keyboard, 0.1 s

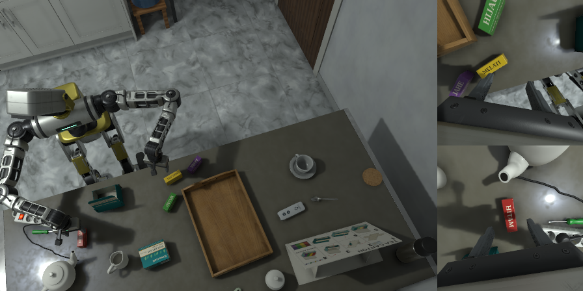R -756 1673 375, 1 100 -8, -98 -1 -19, 70. L -371 1650 688, -3 100 -4, -98 -2 22, 70. Base. Camera 1784, -4 90 44, 100 4 0

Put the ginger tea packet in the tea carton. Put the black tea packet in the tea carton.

R> f1 L> d24 f1 w9 e3
